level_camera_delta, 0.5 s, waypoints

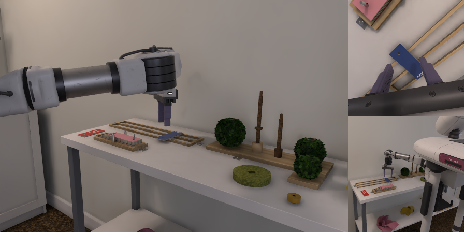R -34 254 1019, -1 100 -1, -36 0 93, 56. Base. Camera 1105, 0 23 97, 100 0 0

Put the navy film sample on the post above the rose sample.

R515500509500437500500 B500500500
